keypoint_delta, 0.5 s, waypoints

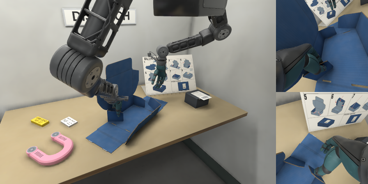R 113 433 1016, -37 77 -52, 45 64 62, 61, tips 15 8 125, 24 85 126, 6 84 125, -10 40 67. L -111 523 802, -1 100 1, -10 1 -100, 0, tips 17 -41 124, 17 -52 125, 6 -45 63, -10 -43 56. Base. Camera 577, 0 43 90, 100 0 0

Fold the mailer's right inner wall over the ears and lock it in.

R518516530507512512493491492t500509500i500491500m500492500r500500500 L500511496498500493499501502t500479491i503520491m500500500r500500500 B500500500
